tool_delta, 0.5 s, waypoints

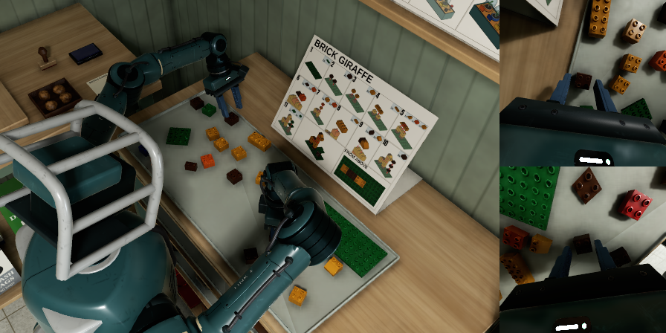R 59 1098 719, -1 100 0, -20 0 -98, 44. L -60 1085 1134, 23 94 -24, -73 0 -69, 43. Base. Camera 1140, -1 77 64, 100 1 0

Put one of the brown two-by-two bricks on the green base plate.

R500500516500500499500 L500500500 B500500500
